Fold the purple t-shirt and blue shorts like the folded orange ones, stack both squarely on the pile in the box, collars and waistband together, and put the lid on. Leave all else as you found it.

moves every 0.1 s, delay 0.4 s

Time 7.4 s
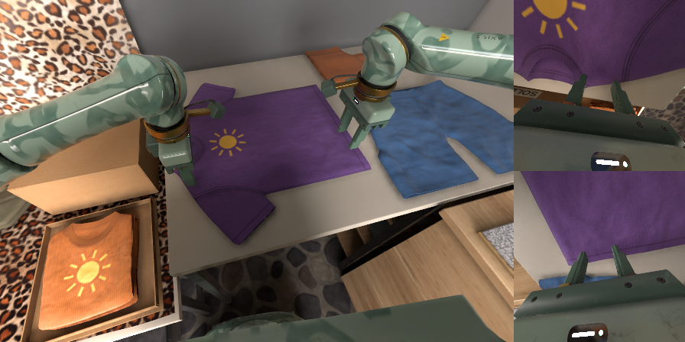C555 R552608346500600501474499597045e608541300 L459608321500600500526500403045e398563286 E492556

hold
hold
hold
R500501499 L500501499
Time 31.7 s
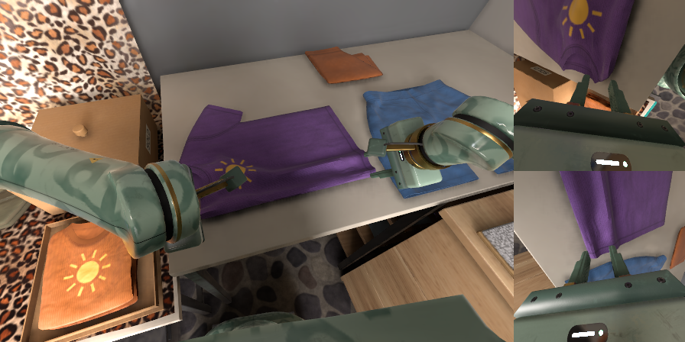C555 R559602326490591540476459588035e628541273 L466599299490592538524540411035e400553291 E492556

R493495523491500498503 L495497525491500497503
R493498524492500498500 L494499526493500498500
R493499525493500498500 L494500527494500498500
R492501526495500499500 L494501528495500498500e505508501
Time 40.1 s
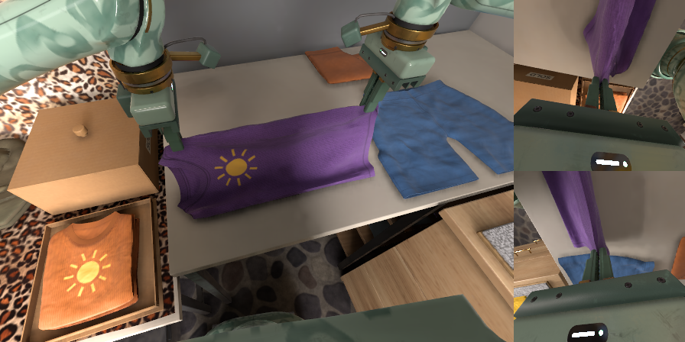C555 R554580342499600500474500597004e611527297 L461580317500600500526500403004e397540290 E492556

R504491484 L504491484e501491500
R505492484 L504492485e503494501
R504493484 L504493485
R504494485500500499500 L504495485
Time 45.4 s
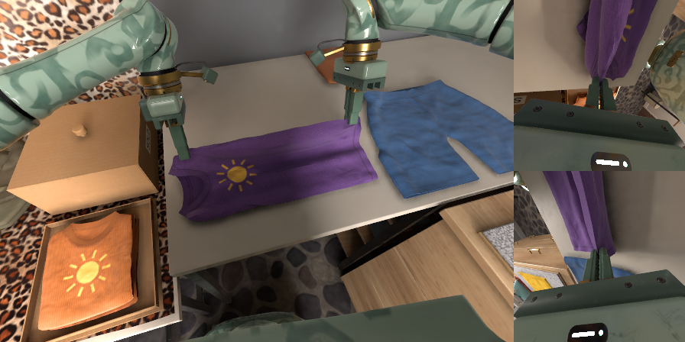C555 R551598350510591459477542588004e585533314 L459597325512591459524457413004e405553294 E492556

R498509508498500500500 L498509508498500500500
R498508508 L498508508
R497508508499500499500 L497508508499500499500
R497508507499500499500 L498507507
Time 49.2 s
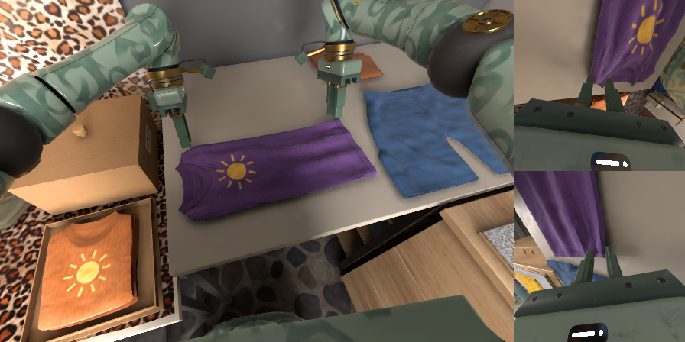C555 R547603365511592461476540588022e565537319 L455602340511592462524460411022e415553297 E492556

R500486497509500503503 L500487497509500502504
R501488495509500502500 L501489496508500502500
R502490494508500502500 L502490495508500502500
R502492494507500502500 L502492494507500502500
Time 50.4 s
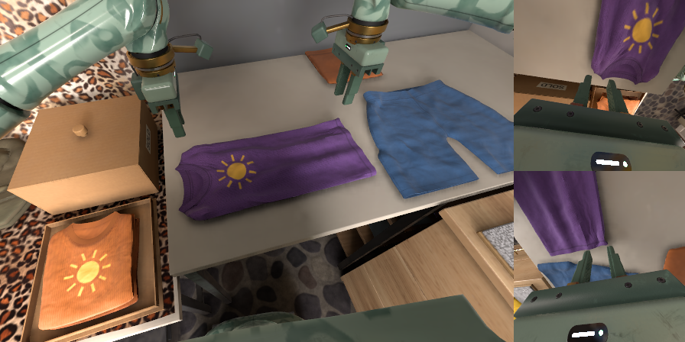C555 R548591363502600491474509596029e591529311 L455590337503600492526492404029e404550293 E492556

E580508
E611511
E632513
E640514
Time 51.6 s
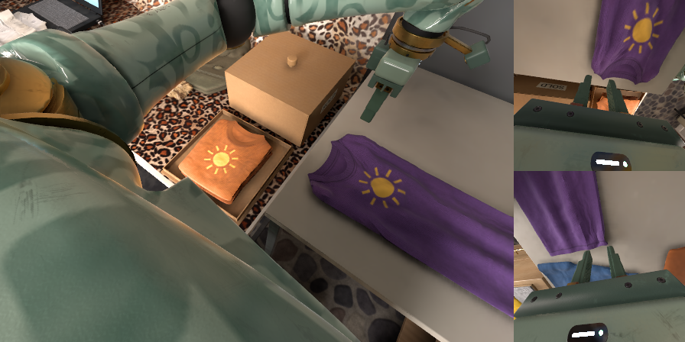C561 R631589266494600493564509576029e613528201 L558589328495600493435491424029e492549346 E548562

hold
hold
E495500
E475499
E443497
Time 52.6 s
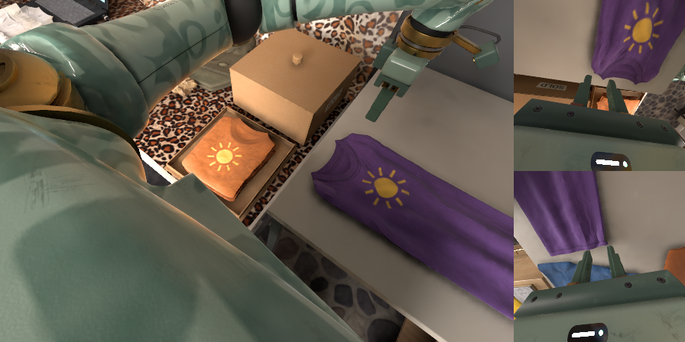C561 R625589286495600492552509585029e616528219 L544589336496600492447491416029e476549344 E539562

E446498
hold
hold
hold
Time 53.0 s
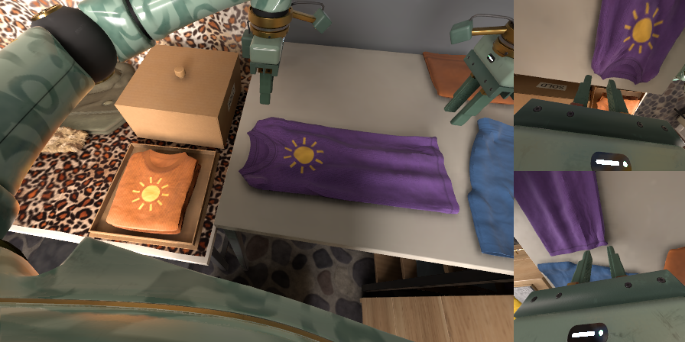C560 R585590341499600491505509599029e610528278 L490589346500600491494491401029e427549320 E510560

hold
hold
hold
R496500499501504500500 L503500495501497501500
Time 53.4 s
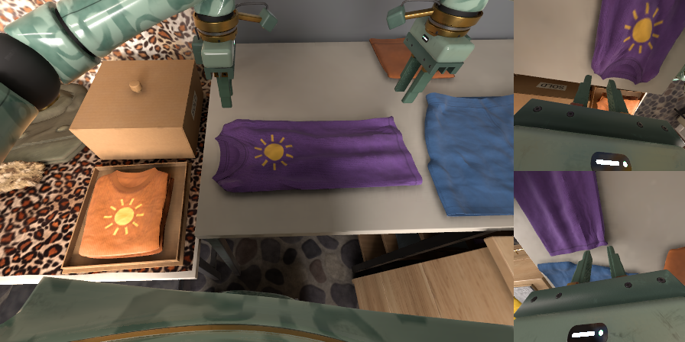C559 R576590348500600491496509600029e606528288 L480589345501600491503491400029e419549314 E505560

R492500499501507500503 L507500491501493501503
R489499498501509500500 L510499489501491501500
R488499498501510499500 L511500489501490501500
R488500499501511499500 L511500488501489500500
R487500499501512500500 L512500487501488500500
R486500499501512500500 L513500487501488501500
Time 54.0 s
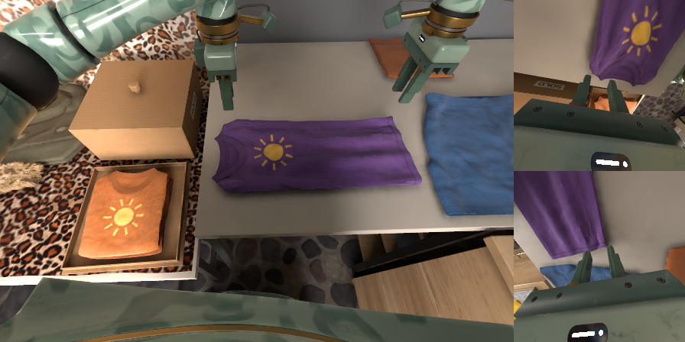C559 R574590348500600492503508600032e606529288 L482589343501600492510492401032e420548314 E505560

R486500499502512500503 L513501486501488501503
R485501498502513499500 L514501486501487500500
R484501498502514499500 L514501486501486500500e508499502
R484501499502515500500 L515501486501485501500
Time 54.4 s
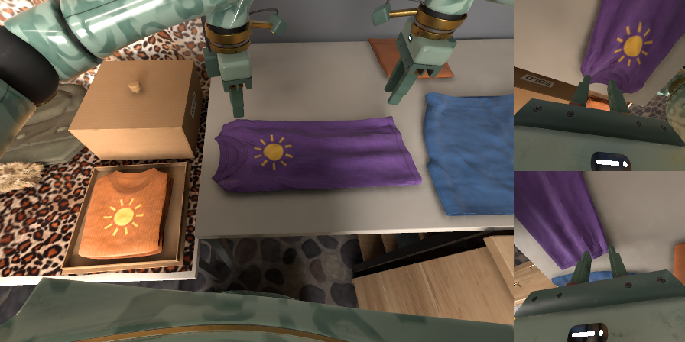C559 R568590348499600493520507598032e604530290 L487589338501600494527494404032e422546315 E505560

R484502498501515500504 L516502486501485501500
R484502498501515500500 L516502485502485501500
R483502498502515499500 L516502485502485501504
R483502498502516499500 L516502486501485501500
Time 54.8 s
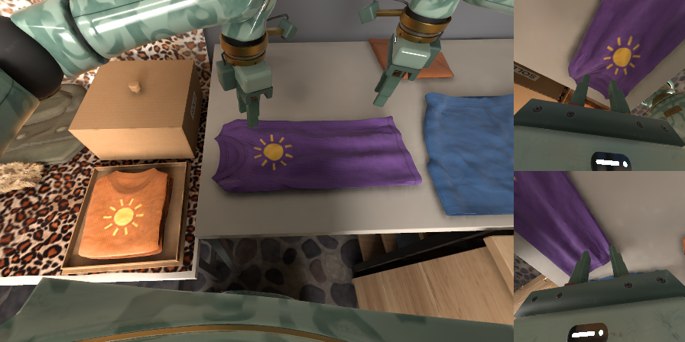C559 R561590348500600497540503592035e603531291 L493590332501600496546496411035e425545316 E505560

R483502498502516500503 L517503487501484500500
R483502498501516500500 L517503488502484500500
R483503497500516500500 L516503488502484501503
R483504497500516500500 L517503488501484500500e517498500
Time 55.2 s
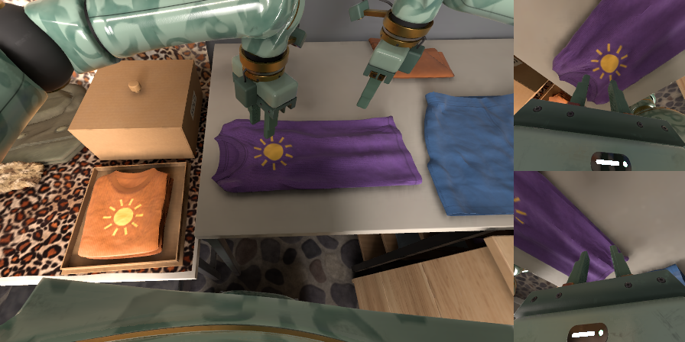C559 R554591347500600499559501580039e600533293 L500591326500600498565499424039e431542316 E505560

R483505498500515500503 L517504488500485500500
R484506498500515500500 L516506488500485500500
R484506497500515500500 L516506489500485500503
R485506497500515500500 L516507490500485499500
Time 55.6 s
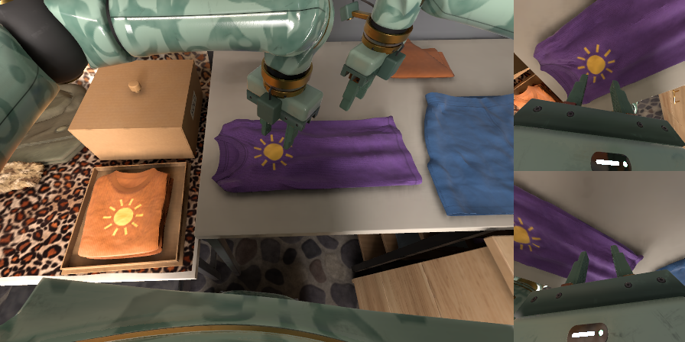C559 R547593346500600500577500564042e597535295 L508592321499600501581501441042e438539317 E505560

R485507498500514500500 L516507490500486499500
R486507498500514501500 L515508491501487500500
R487507498500513501504 L514508492501487500503
R488507497500512500500 L514507492500488499500
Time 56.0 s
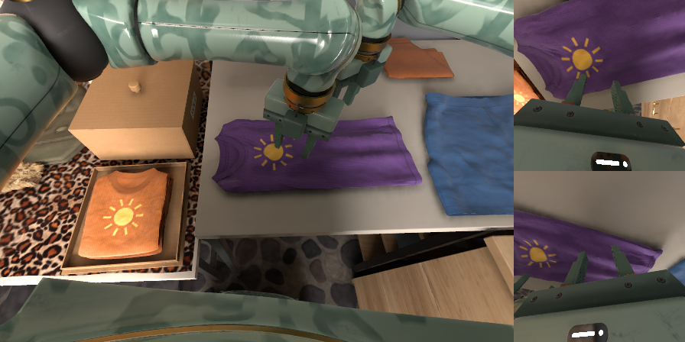C559 R540596346500600500590499545045e593538297 L515595316499600500592501461045e445539316 E505560

R488507498500512500500 L513507493500488499500
R488507498500511500500 L512508494500489500500
R489507498500510500500 L511507494500490500500e511505497
R490505498500509500500 L510506495500491500500e510506497
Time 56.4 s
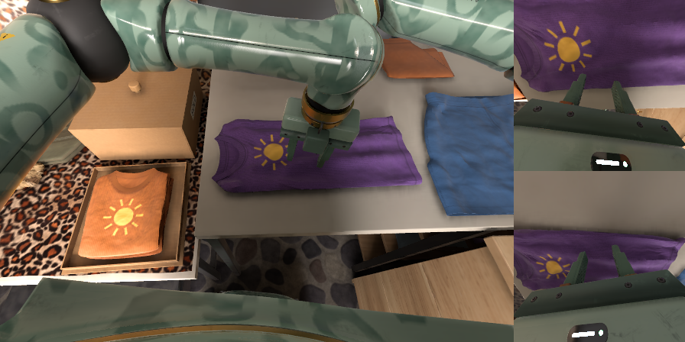C559 R534599345500600500597500525049e589541299 L521599313499600500598501481048e451539315 E505560

R491504498500508500500 L509505495501492499503
R495503499500505500500 L505504497501495499500
L502501498500498500500
hold
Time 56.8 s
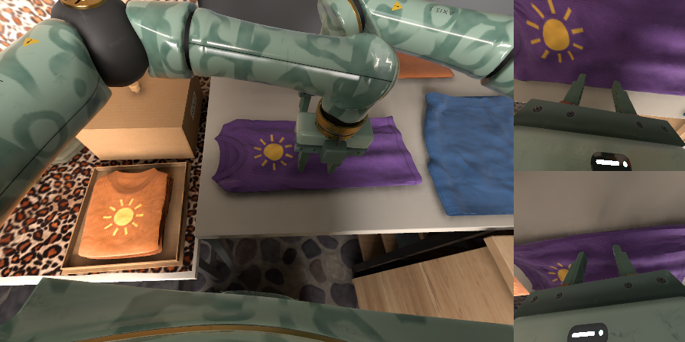C559 R529602344500600500600500509049e586544300 L526602310499600500600501497048e456540314 E505560

hold
hold
hold
R500503500 L500503500
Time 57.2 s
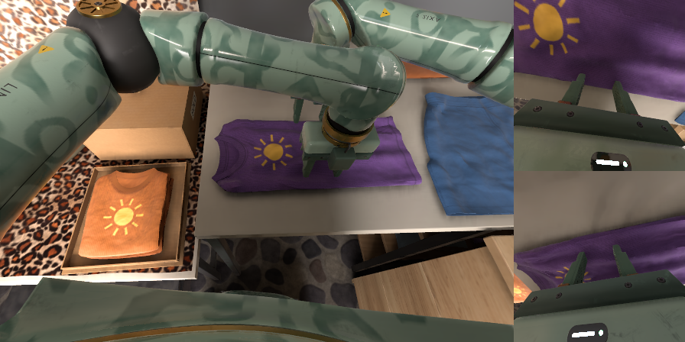C559 R527603344500600500600500503049e585545301 L529604309499600500600501503051e458541313 E505560

R500507500 L500506501
R500510501 L500508501
R500510501 L500509501500500499500
R500509501 L500509500
R500508501 L500507500
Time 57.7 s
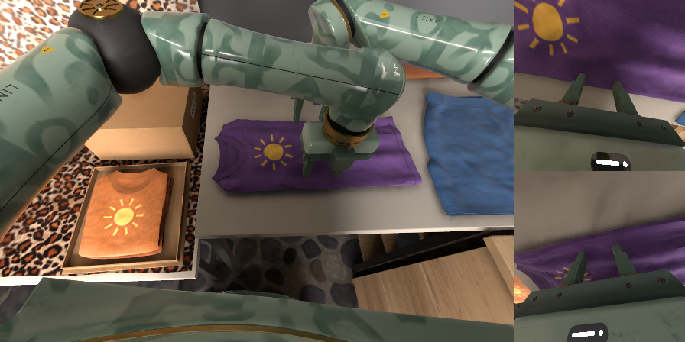C559 R527605344500600500600500503049e585546301 L529605310499600500600501503051e458542314 E505560

L500503500
hold
hold
R500500499 L500501500
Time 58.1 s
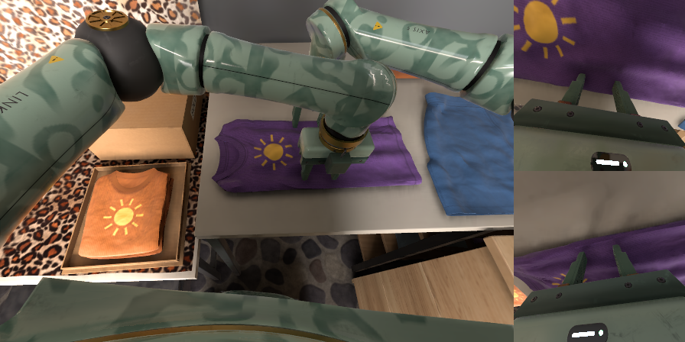C559 R528609345500600500600500503049e584548300 L529609310500600500600500503051e458544313 E505560

R500502499 L500502500
R500503500 L500503499
R500503500 L500503499
R500503499 L499502499500500500497
R500503499 L499502499500500500509
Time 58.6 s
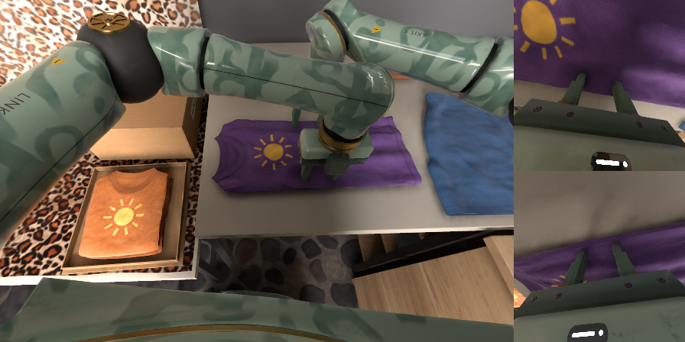C559 R528610345500600500600500503049e584548300 L529609310500600500600500503051e458545313 E505560

R500503500 L500503500
R500503500 L500503500
R500503500 L500503500
R500503500
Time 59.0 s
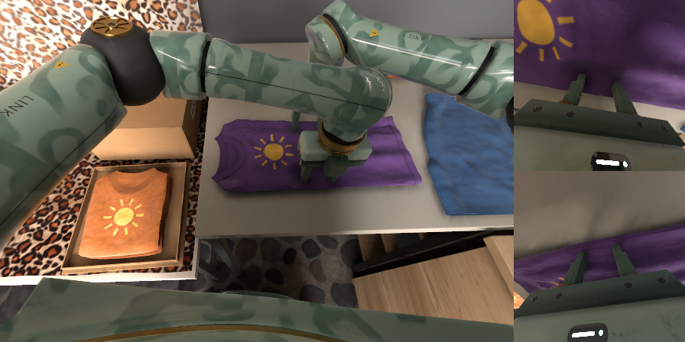C559 R528611345500600500600500503049e584549300 L528611310500600500600500503048e457546313 E505560

R500503500500500500496 L500503500500501500495
hold
L500502500500500500500
hold
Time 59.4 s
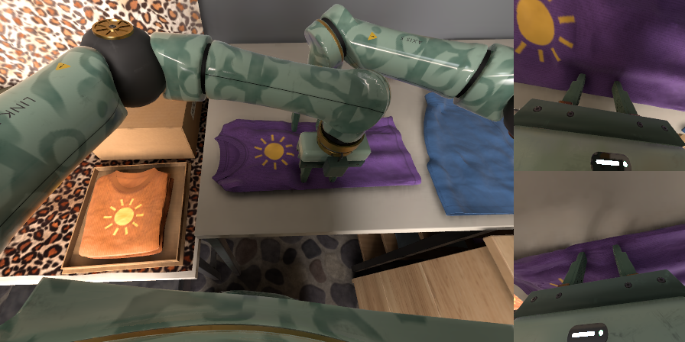C559 R528612345500600500600500503049e584550301 L529611310500600500600500503050e458546313 E505560

R500502500500500500495 L500503500500500500495
hold
R500503499 L500502500
hold
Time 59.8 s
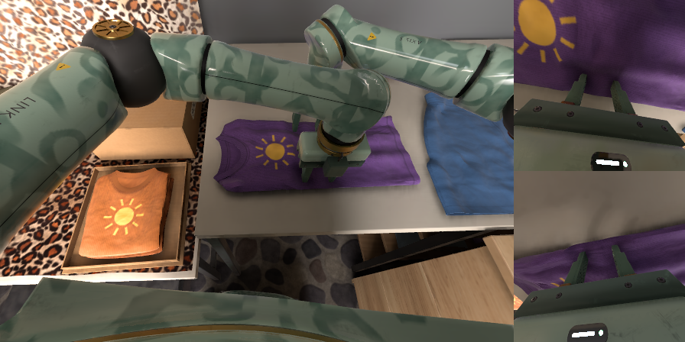C559 R528612345500600500600500503045e584550301 L529611310500600500600500503045e458546313 E505560

R500503500500500500494 L500502500500500500494
hold
L500503500
R500502500
R500502500500500500495 L500502500500500500495
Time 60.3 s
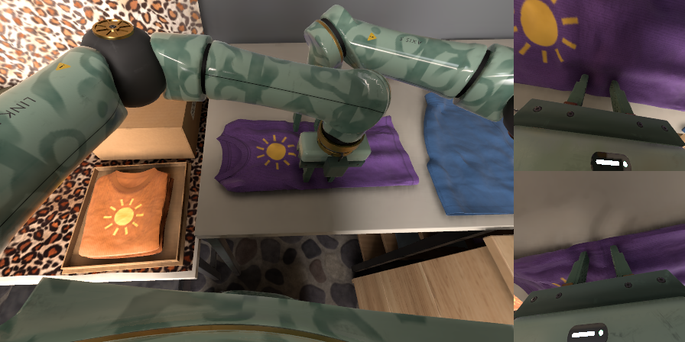C559 R528612345500600500600500503035e584550301 L529611310500600500600500503035e458546313 E505560

R500503500
hold
L499503500
R500503500500500501494 L499503500500500500495
hold
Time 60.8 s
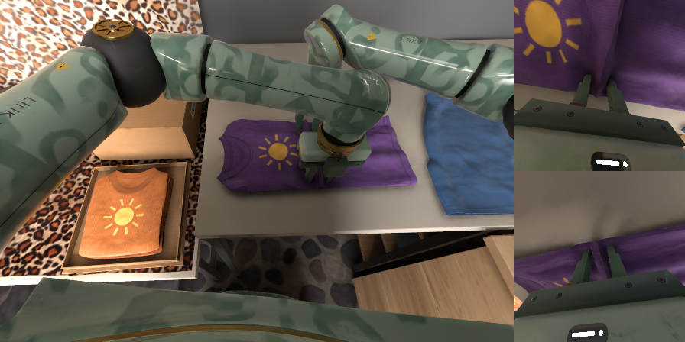C559 R528612345500600500600499503030e584550301 L529611310500600501600500503030e458546313 E505560

R500503499500500500500
hold
R500503500500500500495 L500502500499500500494
hold
L500503500500500500500
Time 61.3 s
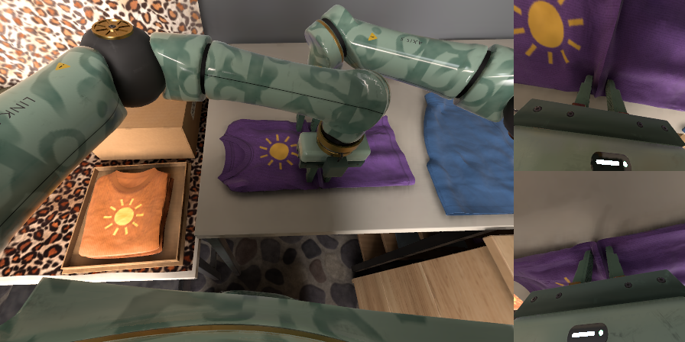C559 R528612345500600501600500503025e584550301 L529611310500600501600500503026e457546314 E505560

hold
R500503500500500500494 L500503500500500500494
hold
hold
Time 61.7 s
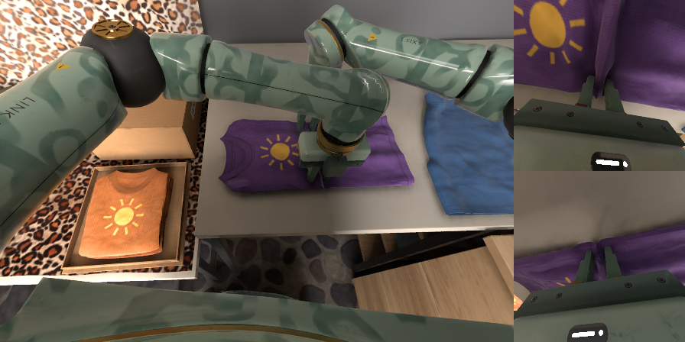C559 R528612345500600501600500503021e584550301 L529611310500600500600500503020e457546314 E505560

L500502500
R500503499499500500493 L500503500500500500493
hold
R501503500500500500497 L500502500500500500497
hold
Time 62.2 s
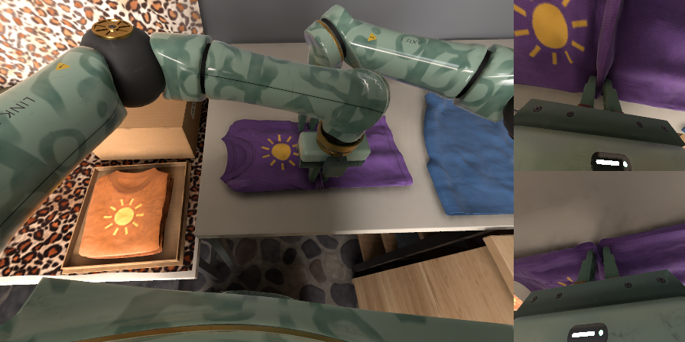C559 R528612345500600501600500503015e584550301 L529611310500600500600500503015e458546314 E505560

L500503500500500500497
hold
R500503500500500500497
hold
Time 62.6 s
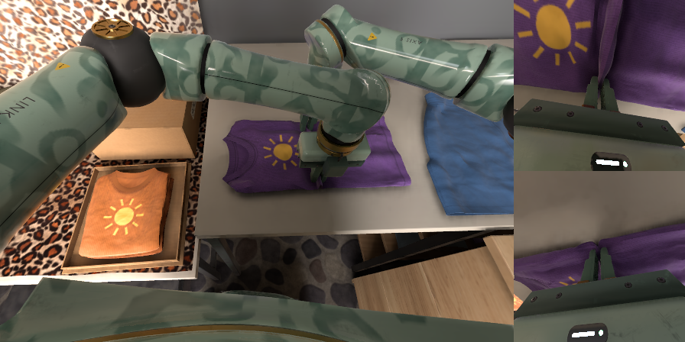C559 R528612345500600501600500503007e584550301 L529611310501600500600499503007e458546314 E505560

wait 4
R501499500 L500498500
R501494499 L500493500
R500489500 L500489499
R499486499 L500487499
R499486499 L500486499
R500485500 L500485499
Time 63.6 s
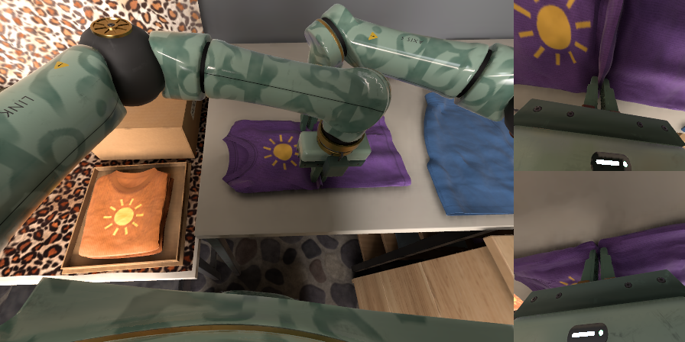C560 R528611345500600500600500503007e584549300 L529610310501600500600499503007e457545313 E505560

R500484500 L500484499
R500483499499499500500 L500483500
R500483499 L500483500
R500483499 L500482499499500501500
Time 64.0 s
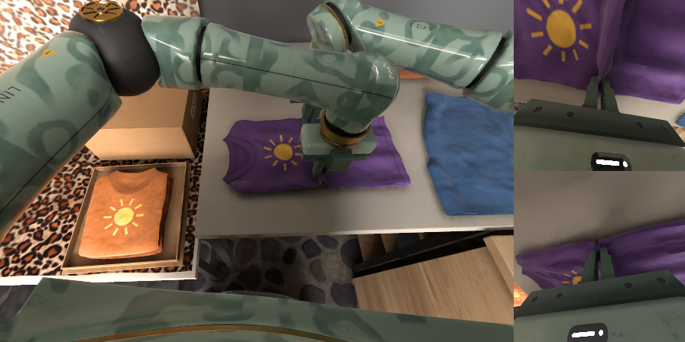C559 R528605345500600501600500503007e584546301 L529604310501600500600499503007e457541314 E505560

R500481499 L500482499
R500481499 L500481499
R500480499 L500480499
R500480499 L500480499
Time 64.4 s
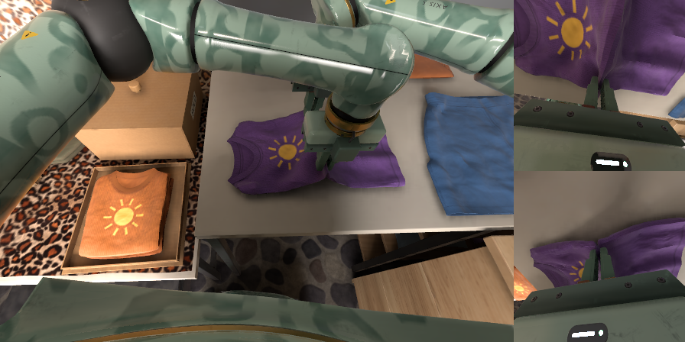C559 R528598345500600500600500503007e585541301 L529597310500600500600500503007e457535314 E505560

R500480500 L500480500
R500480500 L500480500
R499480499 L500480499e500488498
R499480499 L500480499e501489498
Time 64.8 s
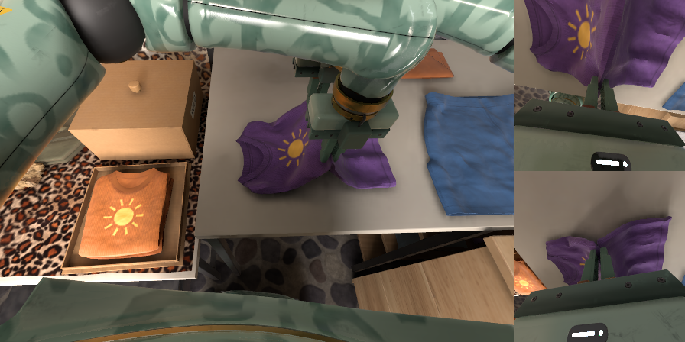C559 R528590345500600500600500503007e585536301 L529588310500600500600500503007e457529313 E505560

R500479499 L500480499e500489498
R500480499 L500480500
R500480500 L500480500
R500480500 L500481499
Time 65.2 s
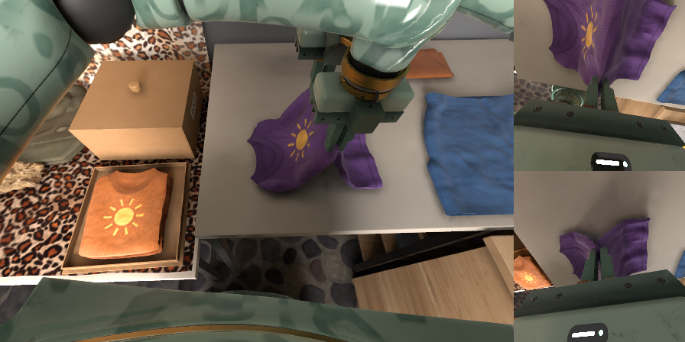C559 R527581345500600500600500503007e584531301 L529580310500600500600500503007e457524313 E505560

R500481499 L500481499
R500482499 L500481499
R500483500 L500482499
R500483500 L500483499
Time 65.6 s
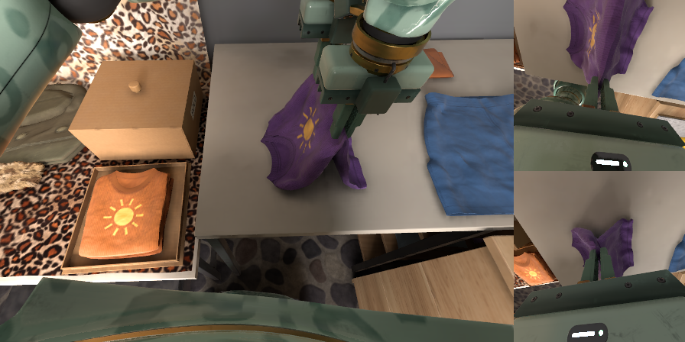C559 R528572345500600500600500503007e584525300 L529571310500600500600500503007e457518311 E505560

R499484499 L500484499
R499484499 L500485500
R500486499 L500486500
R500487499 L500486499
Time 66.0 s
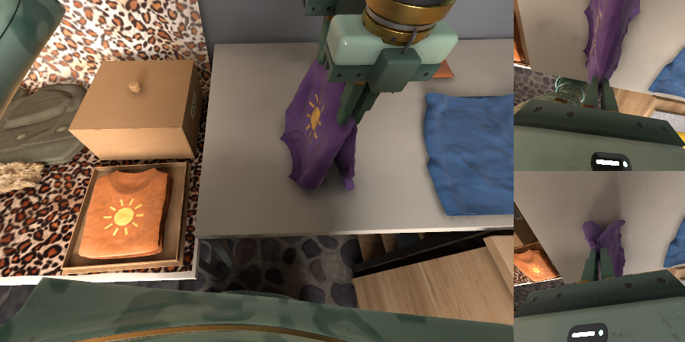C559 R528565345500600500600500503007e583520300 L529564310500600500600500503007e457513310 E505560

R500488499 L500487499
R500488499 L500489500
R500493499 L500494499
hold
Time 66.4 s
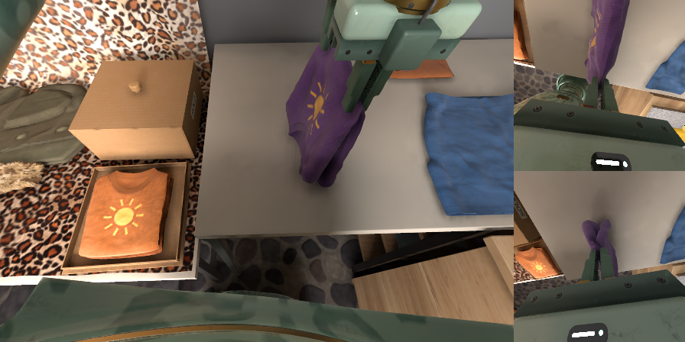C559 R528559345500600500600500503007e582517299 L529558310500600500600500503007e458509308 E505560

hold
hold
hold
hold
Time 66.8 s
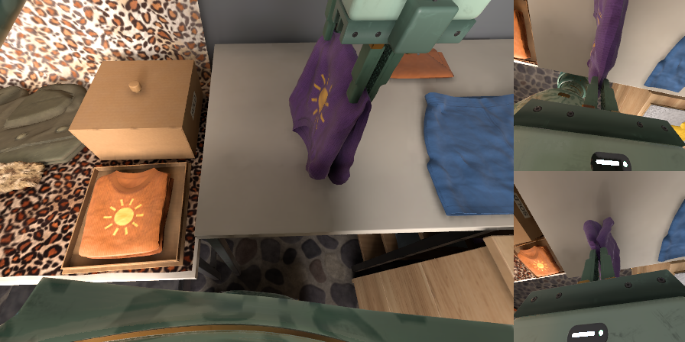C559 R528556345500600500600500503007e581515299 L529555310500600500600500503007e458507307 E505560

R500499500
hold
hold
hold
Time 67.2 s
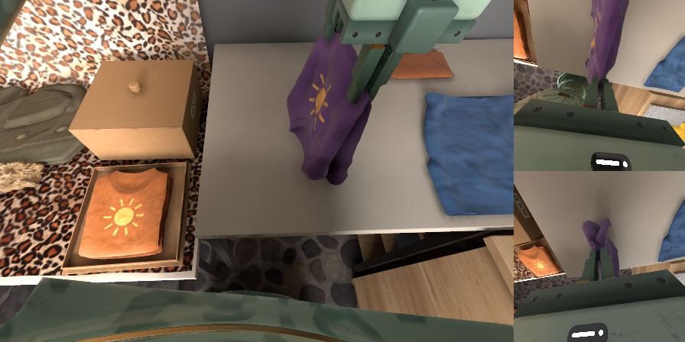C559 R528556345500600500600500503007e581515299 L529555310500600500600500503007e458507307 E505560

hold
hold
hold
hold
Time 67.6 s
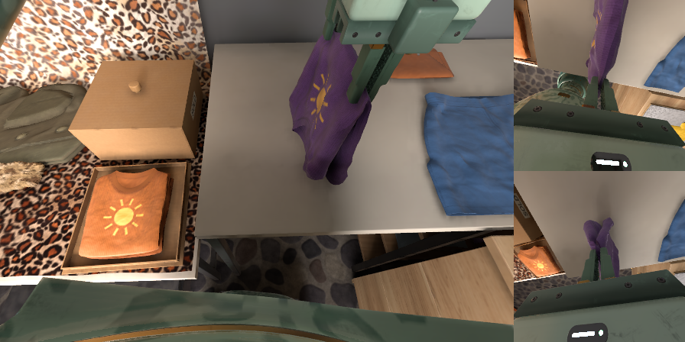C559 R528556345500600500600500503007e581514299 L529555310500600500600500503007e458507307 E505560

hold
hold
hold
hold
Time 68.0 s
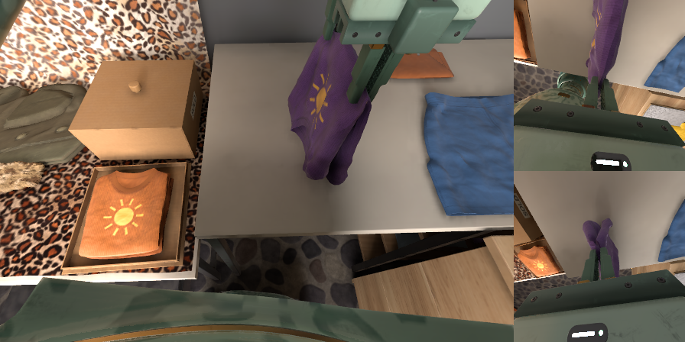C559 R528556345500600500600500503007e581514299 L529555310500600500600500503007e458507307 E505560

hold
hold
R500498499500502499500 L497497500500502500500
R500496500500504499500 L494496500500504500500
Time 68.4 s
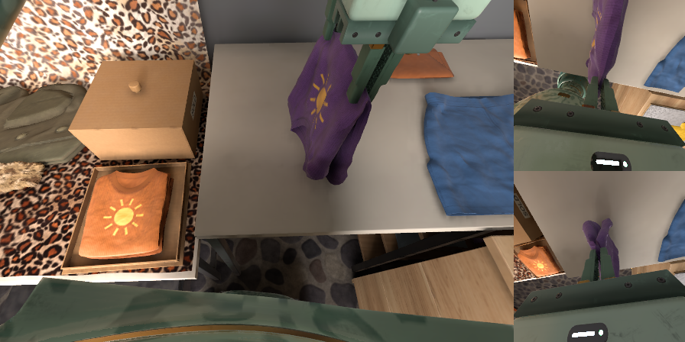C559 R528556345500600500600500503007e581514299 L529555310500600500600500503007e458507307 E505560

R500497501500505500500 L492497500500505500500
R500499500500506500500 L492499501500506500500e494505504
R501499500500507500500 L492499502500507500500e493505504
R500499501500508500500 L491500501500508500500e492504504
R500499501500509500500e499503501 L490499501500508501500e492504503
